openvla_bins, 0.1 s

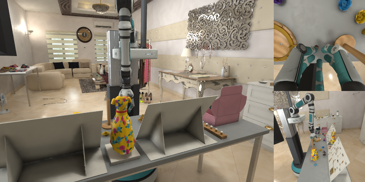R -73 131 1082, -1 99 16, -83 -9 54, 28, tips 0 -22 146, 21 -7 147, 13 18 147, -13 18 147, -20 -6 147. Base. Camera 493, 1 -97 -24

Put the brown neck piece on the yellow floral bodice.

129 132 133 132 127 128 45 128 128 128 128 128 128 128 128 128 128 128 128 128 128 128 128 128 128
